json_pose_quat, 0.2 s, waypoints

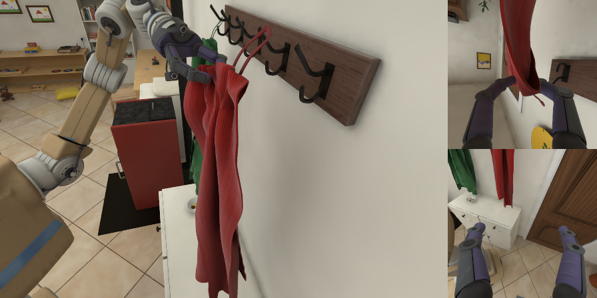R 332 -228 1497, 46 75 -47, 88 -46 12, 126, tips 0 -74 146, 0 74 147. L 464 390 1772, 90 -36 -25, 34 93 -13, 19, tips 0 18 145, 0 -18 146. Camera 659 78 1900, -39 70 -60, 87 50 2
{"right": {"position": [0.332, -0.228, 1.497], "rotation": [0.221, -0.718, -0.470, -0.463], "gripper": 0.126, "thumb": [0.000, -0.074, 0.146], "index": [0.000, 0.074, 0.147]}, "left": {"position": [0.464, 0.390, 1.772], "rotation": [0.591, 0.098, 0.786, -0.155], "gripper": 0.019, "thumb": [0.000, 0.018, 0.145], "index": [0.000, -0.018, 0.146]}}

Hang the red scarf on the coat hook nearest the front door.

{"right": {"rotation": [0.221, -0.717, -0.471, -0.463]}, "left": {"position": [0.484, 0.370, 1.773], "rotation": [0.593, 0.098, 0.783, -0.158], "gripper": 0.004, "thumb": [0.000, -0.012, 0.129], "index": [0.000, 0.025, 0.119]}}
